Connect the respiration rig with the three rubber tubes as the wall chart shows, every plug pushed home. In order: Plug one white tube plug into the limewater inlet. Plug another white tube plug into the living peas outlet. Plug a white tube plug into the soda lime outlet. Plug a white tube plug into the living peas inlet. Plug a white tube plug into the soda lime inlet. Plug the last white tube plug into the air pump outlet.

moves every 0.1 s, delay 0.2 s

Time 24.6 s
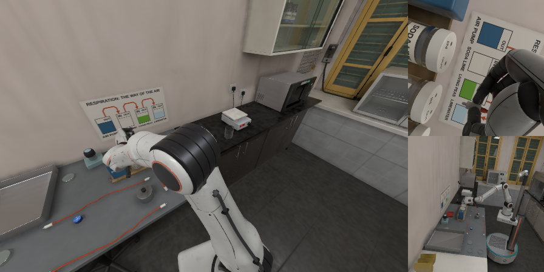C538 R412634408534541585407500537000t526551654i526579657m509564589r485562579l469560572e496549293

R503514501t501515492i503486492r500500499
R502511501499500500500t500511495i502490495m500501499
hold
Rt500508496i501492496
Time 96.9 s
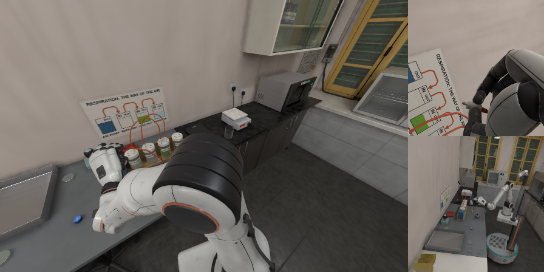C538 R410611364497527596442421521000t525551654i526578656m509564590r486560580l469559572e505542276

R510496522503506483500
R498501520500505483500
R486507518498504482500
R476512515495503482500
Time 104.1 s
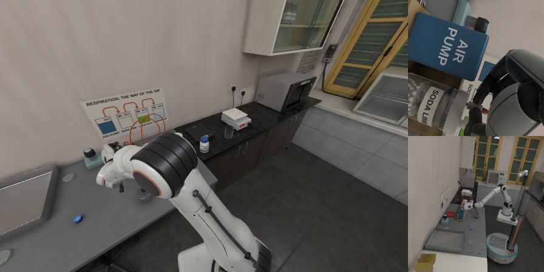C538 R392646397518537591402498520000t524552654i526578656m509564589r485561579l468559572e486555294

R502504500
R501502500
R501500500
R501498500
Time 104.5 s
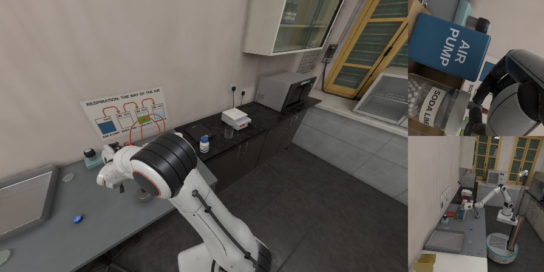C538 R392646397518537591402498520000t524552654i526578656m509564589r485561579l468559572e486555294

R501497500
Rt503518490i503484491
R501500500t503514493i502488494m500500499r500501499l500501499
R501503499t502510495i500491496
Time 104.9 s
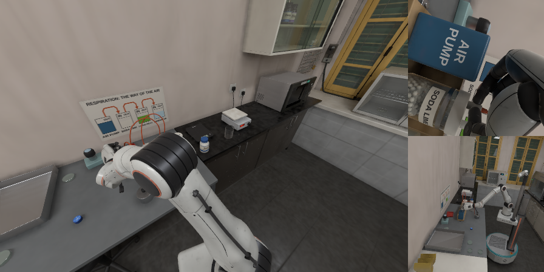C538 R392646396518537591402499520000t525551654i526578656m509564589r485561579l468559572e486555293

Rt501511494i498490494l501500500
Rt503513493i502489494m500500501
Rt503516492i502487493r500500501
Rt503518491i502485492
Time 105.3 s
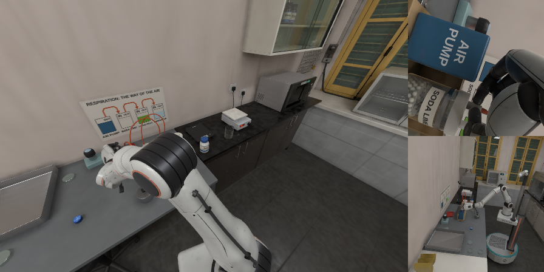C538 R392646396518536591402498520000t525551654i527578656m509564588r485562578l468560571e486555293

Rt504520490i503484491
Rt504521489i503483490
hold
Rt503516492i502487493
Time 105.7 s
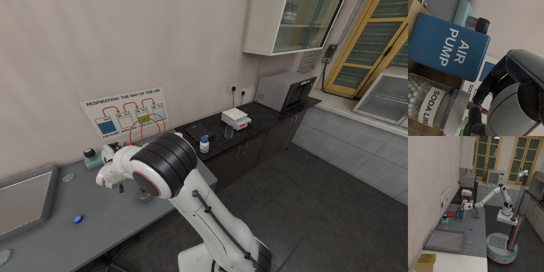C538 R392646396518536591402499520000t525551654i526578656m509564589r486562579l469560572e486555293

R502503499t499505498i496495497
R502502499t499499500i497499499
R502500500t500498500i499501500
R501499498t500498500i499502500
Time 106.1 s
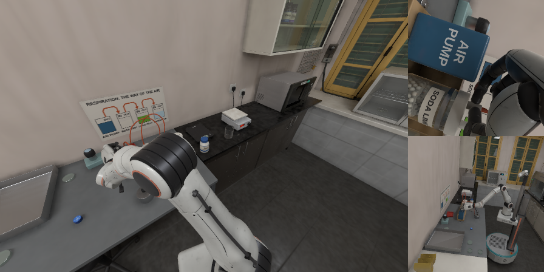C538 R392646396518537591402498520000t524551654i527578657m509564589r486562579l469560572e486555293

R498495486t501498500i499502500
R493489471499499501500t501494500i499507499m500499502r500499502l500499502
R485480462499497504500t500492500i498511499m500499508r500500505l501496504
R482475460498495506500t500495500i499509500m500499508r500498506l500498506
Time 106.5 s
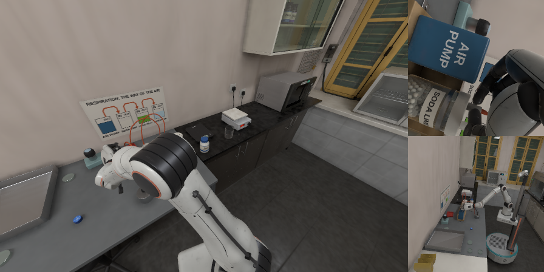C538 R391645392518537591402499520003t525548654i526581657m509564589r486562579l469560572e487553290

R496480456495493505500m500500509r500497509l502497505
R513486452494493503500m500499508r500497507l501499507
R527493453494494501500m500499507r500500504
R534498456493495500500r500500503l500501504
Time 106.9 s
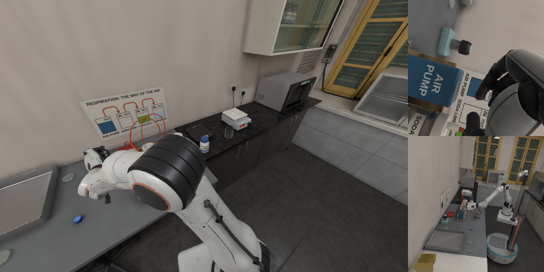C538 R385638377509541591401493513014t525542654i525591656m509563598r486559586l469556578e493549284

R538503459493495500500m500500502l501500503
R540506462493496500500r500499502
R542513467492498498500r500499502
R544521476491499497500
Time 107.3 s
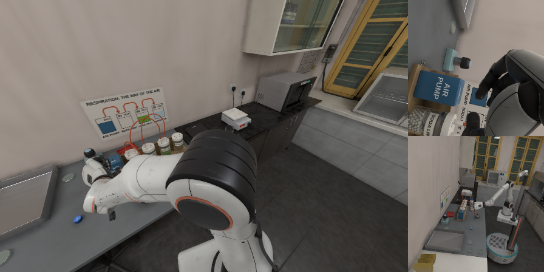C538 R399637354498550587400492503014t525542654i525591656m509562605r486558592l470555584e515539274

R543529488491502496500
R540535499491505495500
R534538509491507495500
R528537516492507495500
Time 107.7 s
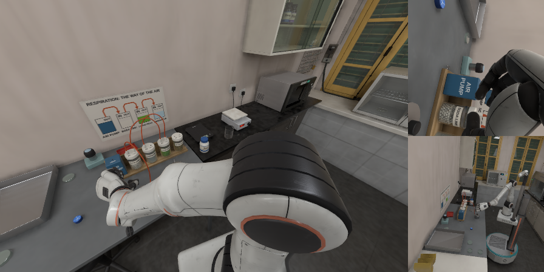C538 R415645345498559581400494502014t525542654i525591656m509562605r486557594l470555585e524538271

R520532519493507495500
R513526519494507496500
R507518517496506498500
R504511512497504499500
